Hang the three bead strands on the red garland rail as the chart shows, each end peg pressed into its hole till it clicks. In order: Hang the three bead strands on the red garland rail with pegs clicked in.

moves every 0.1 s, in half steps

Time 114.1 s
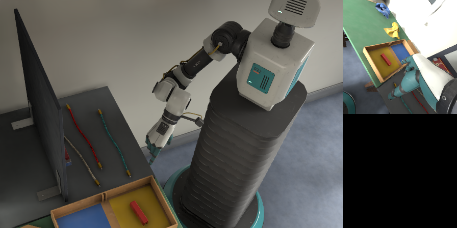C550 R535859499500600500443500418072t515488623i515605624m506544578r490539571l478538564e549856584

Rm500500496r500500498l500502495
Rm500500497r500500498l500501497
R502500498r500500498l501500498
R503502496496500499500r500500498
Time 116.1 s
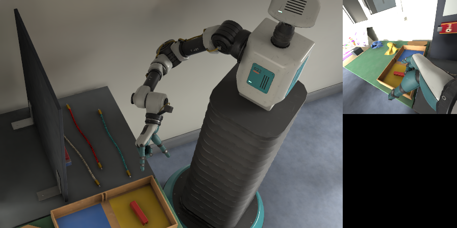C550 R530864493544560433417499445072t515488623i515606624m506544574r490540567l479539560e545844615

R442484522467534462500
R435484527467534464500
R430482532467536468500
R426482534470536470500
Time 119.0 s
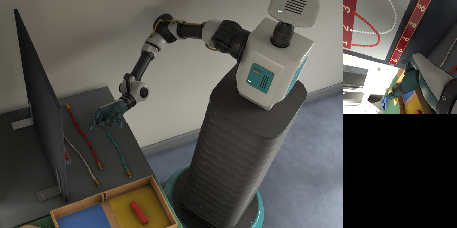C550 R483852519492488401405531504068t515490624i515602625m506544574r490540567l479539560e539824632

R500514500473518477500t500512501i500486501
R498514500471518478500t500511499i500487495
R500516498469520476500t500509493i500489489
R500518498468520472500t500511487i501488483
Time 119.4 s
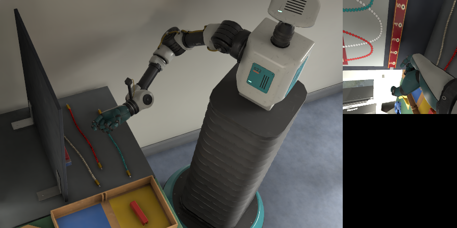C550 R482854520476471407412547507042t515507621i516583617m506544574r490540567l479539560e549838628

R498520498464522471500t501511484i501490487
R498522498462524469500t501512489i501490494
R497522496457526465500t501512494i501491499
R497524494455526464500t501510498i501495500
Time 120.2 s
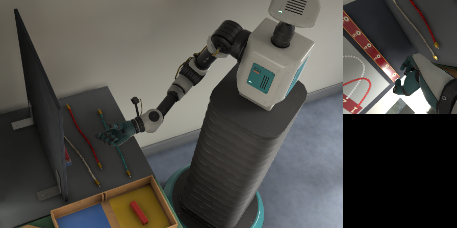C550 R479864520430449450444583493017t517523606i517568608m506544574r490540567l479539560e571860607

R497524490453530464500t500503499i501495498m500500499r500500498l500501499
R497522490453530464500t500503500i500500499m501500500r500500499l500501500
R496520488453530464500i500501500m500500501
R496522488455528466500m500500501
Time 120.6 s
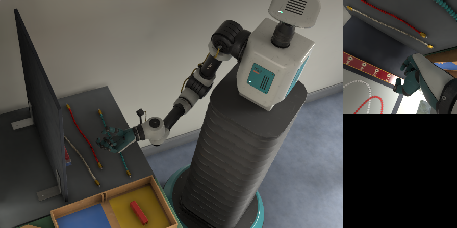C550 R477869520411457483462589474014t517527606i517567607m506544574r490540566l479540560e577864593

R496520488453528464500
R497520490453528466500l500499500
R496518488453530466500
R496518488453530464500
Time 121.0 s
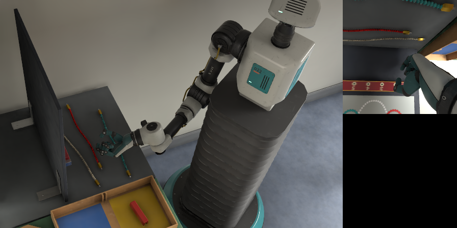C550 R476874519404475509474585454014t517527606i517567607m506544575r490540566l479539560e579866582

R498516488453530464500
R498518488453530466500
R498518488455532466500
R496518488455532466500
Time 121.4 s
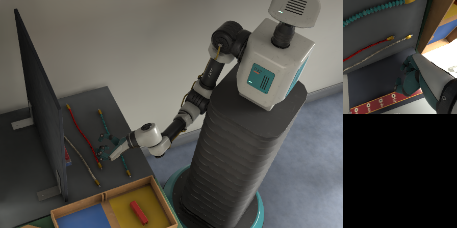C550 R475880518407508535481570431014t517527606i517567607m506544575r490540566l478539560e577865573

R498516488455532466500
R499516490453532466500
R499516490453532466500
R497516490455530466500
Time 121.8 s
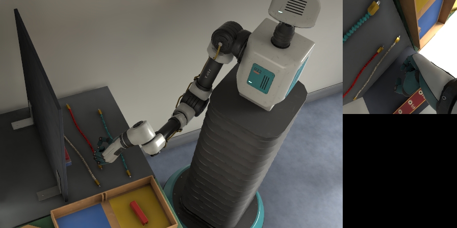C550 R475885516421541546478550416014t517527606i517567607m506544575r490540566l478539560e571863568

R497516490455532466500
R496514488455532466500
R497516490455534466500
R497516490455534466500
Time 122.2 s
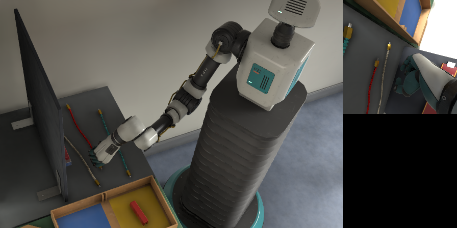C550 R474890514445571543467529410014t517527606i517567607m506544575r490540566l478539560e563861568

R497518492455532466500
R497518492455532466500
R497516492455532464500
R499516492457534463500
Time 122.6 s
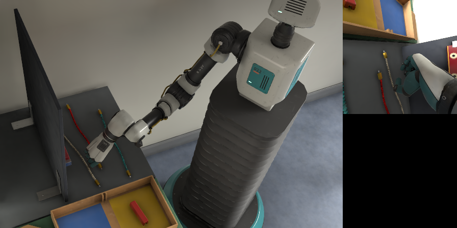C550 R475895512473592527452511413014t517527606i517567607m506544575r490540566l478539560e556859573

R499516494459532465500
R501518494459532465500
R499516496461530467500
R501514496464528471500
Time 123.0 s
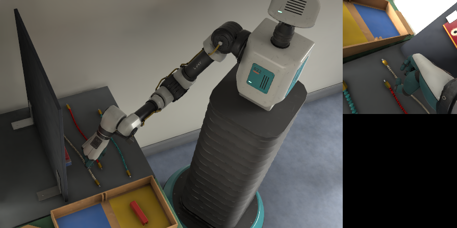C550 R475899510499600504436502423014t517527606i517567607m506544575r490540566l478539560e550856580

R502510498468524474500
R502510498470522476500
R500510498472522475500
R502510500473522477500
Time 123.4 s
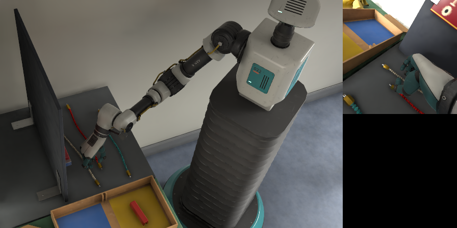C550 R476902508513598485426500433014t517527606i517567607m506544575r490540566l478539560e547855585

R502510498473522477500
R502510500475520479500
R502506500484512488500
R504502499493504495500
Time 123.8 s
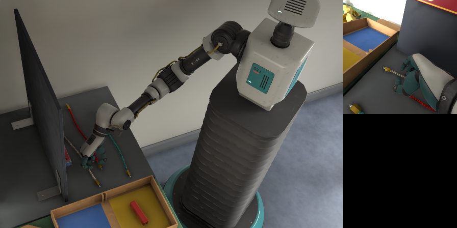C550 R476904508523592467418500443014t517527606i517567607m506544575r490540566l478539560e547854589

hold
R502496500500500500500
hold
hold
R505506477
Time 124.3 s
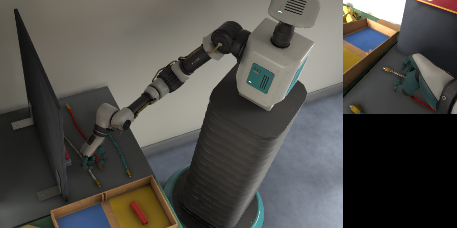C550 R476904507523591467418500443014t517527606i517567607m506544575r490540566l478539560e547854589

R508516455
R511528444500502500500
R510534452
R510532466
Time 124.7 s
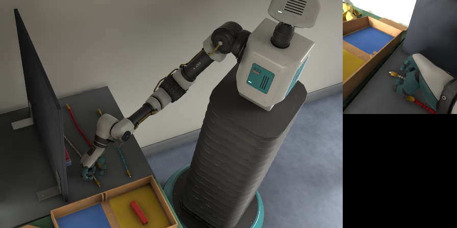C550 R477909499523591467417500444014t517527606i517567607m506544575r490540566l478539560e549856578

R507526479
R505518493
R504512497
R502504500
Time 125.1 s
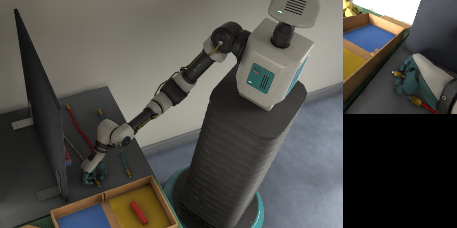C550 R478914496523591467417500444014t517527606i517567607m506544575r490540566l478539560e550856574

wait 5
R502496502
hold
hold
R502496502
hold
hold
Rt501505500i500495500
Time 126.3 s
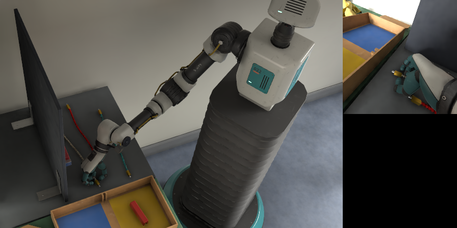C550 R478915496523591467417500444014t517527606i517567607m506544575r490540566l478539560e550856574

hold
Ri501495500
Ri500495500
Rt500501500i501495500
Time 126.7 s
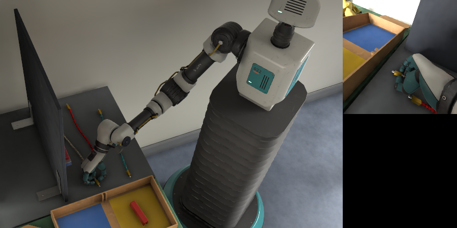C550 R478915496523591467417500444006t518531606i518562608m506543574r490540566l478539560e550856574

Rt500502500i501495500
Rt500503500i501495500
Rt500500499i500499500
R502498500t500503498i500497498m500500499r500500499l500500499
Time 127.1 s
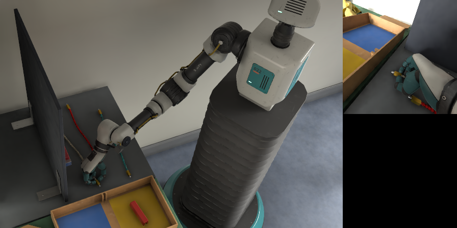C550 R478914496523591467417500444003t517533607i519557608m506543574r490540566l478539560e550856574

Rm500500497r500500498l501501498
Rt501504498i501496498r500500497
Rt501505498i501495498m500500497l501500497
Rm500500497r500500497l500500498
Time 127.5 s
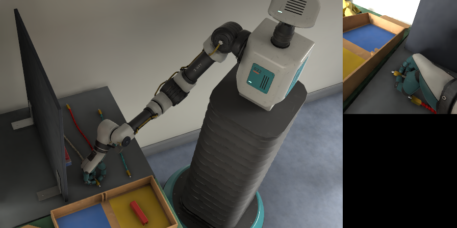C550 R478915496523591467417500444002t518533606i519557608m506544572r490540563l479540558e550856574

Ri501494497m500500497r500500497l500500498
Rm500500497r500500497l500501498
R502494500m500500497r500500497l501501498
R498480502498504502500
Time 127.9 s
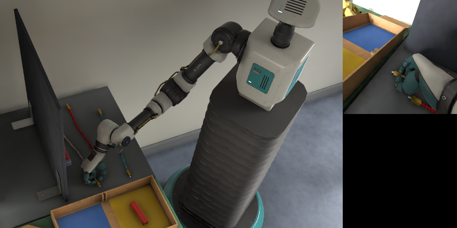C550 R478914496523591467417500444002t518533606i519557608m506544567r490540559l479540554e550856574

R492460503498508502500t500505497m500500497r500501498l500501498
R487434508496516501500
R482412513496520501500
R478390519496526503500m500501498r500501499l500501498
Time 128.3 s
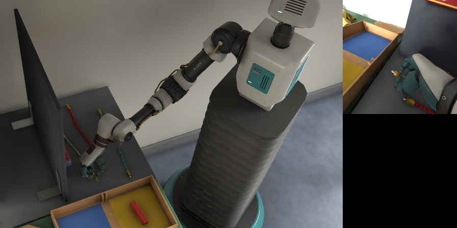C550 R476906497519591463413499450002t518534606i519557608m506544565r490541558l478541552e550856579

R479374521498528502500t500506497i501493496
R483368521500530502500t500508496i501492495
R484364518501530504500t501509496i502491495r499501499
R484364516503530508500t501510495i502490494
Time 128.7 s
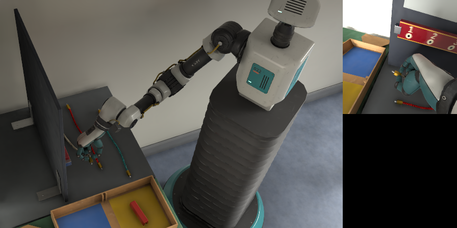C550 R470879501509591459404496471002t518534606i519557608m506545563r490542557l478542551e546854584

R485364512503530508500t501511494i502489493r500501499
R485364510503530510500t501512494i502488493
R487364508501530510500
R486364504499532510500
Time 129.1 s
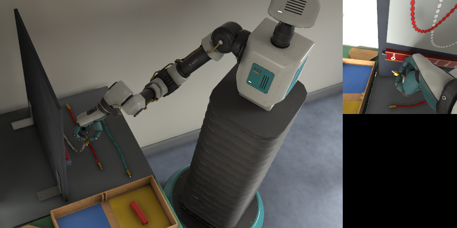C550 R467853504495592460401490491002t518534606i520557608m506545563r490543556l478542551e540850579

R488362502499532510500
R492364497497532508500
R495364493495532507500
R499366492491534505500
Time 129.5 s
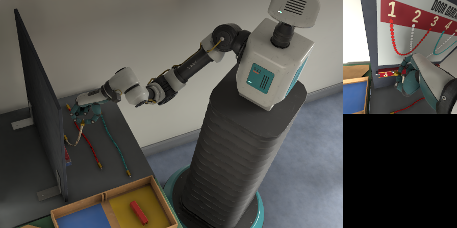C550 R464826504480590461402484513002t518534607i521557608m506545563r490543556l478542551e536844562

R501378496489536506500
R494412517486540504500
R483454541486544502500
R470506563490544499500t501508496i499492495
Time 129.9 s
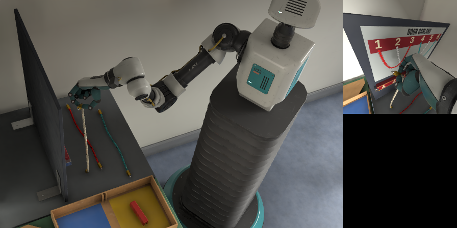C550 R461809507467586460410485541002t518534607i521557608m506545563r490543556l478542551e534837549

R461546574494538497500t501505497i498495496
R457572583497534494500
R457580585499530494500i501495497
R459584584499528492500
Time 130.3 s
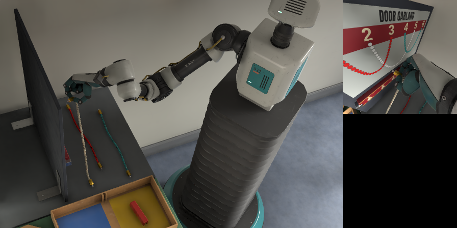C550 R454819521461585465421488560002t518534606i518557608m506545563r490543556l478542551e531840565

R459586584499526490500
R457584585498526488500i501494497
R455584589498528488500
R455582587496530488500t501506497i501493496
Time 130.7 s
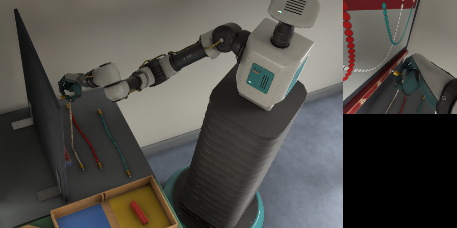C550 R443839540462588472434495575002t518534606i519557608m506545563r490543556l478542551e528839584

R453582585494532487500t501505498i501494497
R458574574492530487500t500506497i501493496
R462564564492528489500t500507497i501492496
R470550546493522491500t501509496i502491495
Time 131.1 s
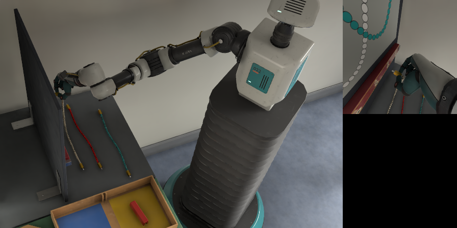C550 R435854554464590475449503586002t518534606i518557608m506545563r490543556l478542551e526836592

R477536527493514495500t501510495i502490494
R488518514496508497500t501511494i502489493
Rt500507496i501492495
Rt500504498i501494497
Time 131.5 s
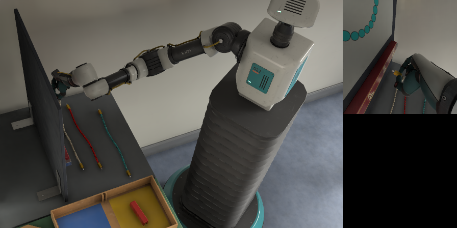C550 R431861560465590475458509590002t518534606i518557608m506545563r490543556l478542551e526835591

hold
hold
hold
hold
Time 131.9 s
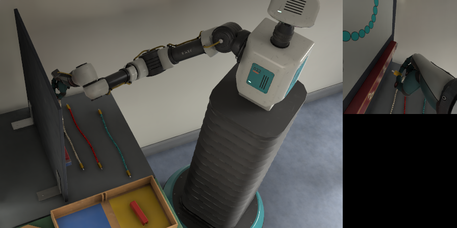C550 R431861560465590475458509590002t518534606i518557608m506545563r490543556l478542551e526835591

hold
hold
hold
R495504491
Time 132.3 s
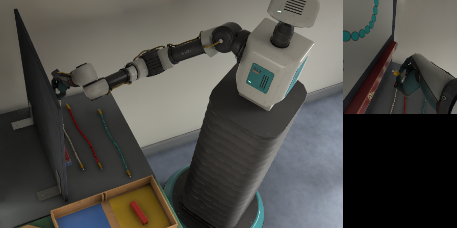C550 R431861560465590475458509590002t518534606i518557608m506545563r490543556l478542551e526835591

R486510484502500500500
R483510482
R486502488
R491496493
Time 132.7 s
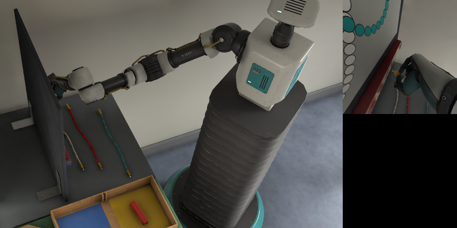C550 R428863557466591476458508590002t518534606i518557608m506545563r490543556l478542551e525836584

R493494495
R496496497
R498496498
R498492500
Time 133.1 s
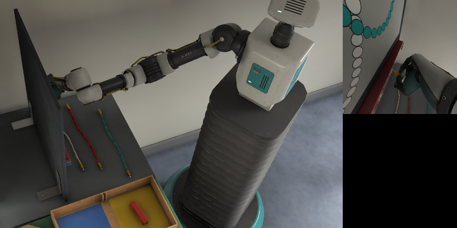C550 R426863556465591476458508590002t518534606i518557608m506545563r490543556l478542551e525835581

R498486500t500505498i501493496
R498484500t500507497
R500482502t501508496i502491494
Rt501509495i502490493
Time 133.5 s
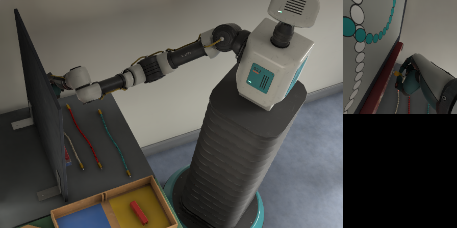C550 R426861556466591476458508590002t517534607i518557608m506545563r490543556l478542551e524835581

Rt502511495i502489493
Rt503512494i503488492
hold
hold
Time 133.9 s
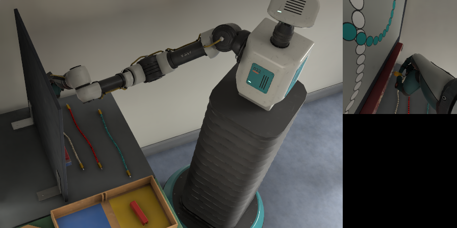C550 R426861557466591476458508590002t517534607i518557608m506545563r490543556l478542551e524834582

hold
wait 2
R500492498t503518489i504483488
R497494496t504520487i505481486
R496494497t504522486i505479485
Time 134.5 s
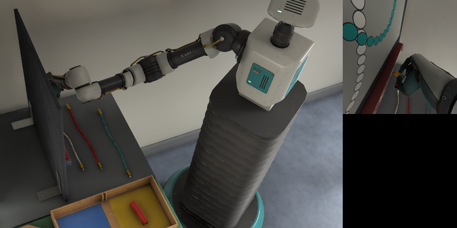C550 R426861556466591476458508590002t516534607i518557608m506545563r490543556l478542551e524834581

R493494495
R491494495
R491494493
hold
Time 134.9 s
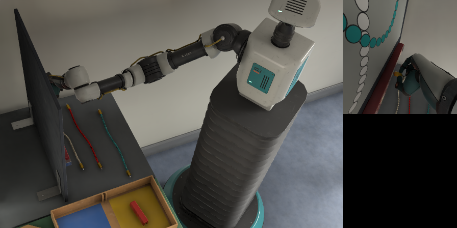C550 R425861556466591476458508590002t516534607i518557608m506545563r490543556l478542551e524834580

R491494493
hold
R491496493
hold
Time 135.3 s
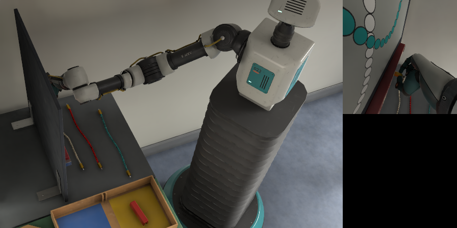C550 R424861556466591476458508590002t515534607i518557608m506545563r490543556l478542551e523833578

R497494496
hold
hold
R500494498t503512494i502489494
R504494499t500501500i500499500
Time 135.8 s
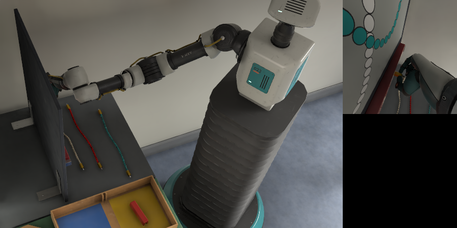C550 R424861556465591476457508590002t515534607i518557608m506545563r490543556l478542551e523833578

R508490503t500498500i500502500
R513486504t500495500i500504500
R521478509t500490499i499511499m500499503r500499502l500499501
R526472513t501494499m500500506r500497503l501497503
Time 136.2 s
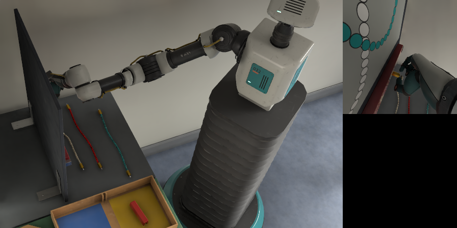C550 R425859556465591476457508590010t515528607i518562608m506544564r490542556l478542551e524834582

R522476511i499506499m500500506r500498506l500499504
Rt501501500m500500506r500499504l500499503
R504496501m500499505r500500503l500499506
Rm500499504r500500502
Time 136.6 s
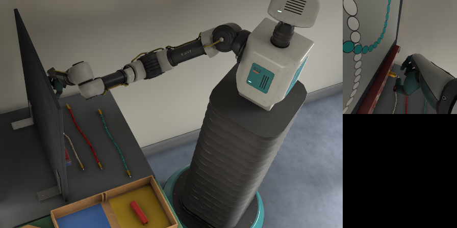C550 R428857558465590475458508590015t517526607i517568607m506544572r490540562l478539556e524834585

Rr500500502
R510502501501492496500r500500502
R524516501502480488500r500500502
R540530495504464481500r500500502
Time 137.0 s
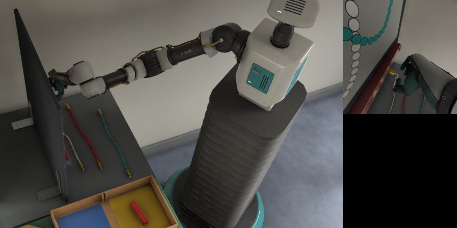C550 R431859558472592474451509586014t517526607i517568607m506543574r490540565l478539559e524834588

R555542487505452477500
R568550477506444473500
R579558469508442473500
R576568464508440473500
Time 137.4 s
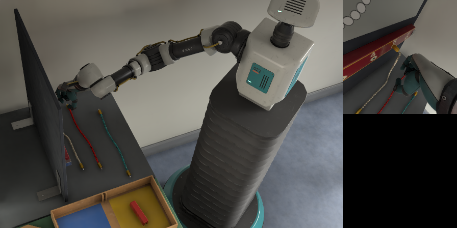C550 R445870553499596473424517563014t517526607i517568607m506543574r490540566l478539559e527835599

R567584461506440471500
R555590460502440473500
R545584460497440478500
R539570462490438485500
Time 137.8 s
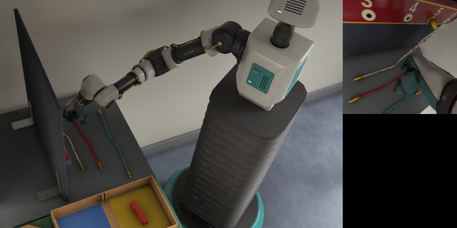C550 R455886546523595479410529533014t517526607i517568607m506543574r490540566l478539559e532840598

R538552465483436494500
R535536463479440509500
R533526457473446522500
R524528450470452530500
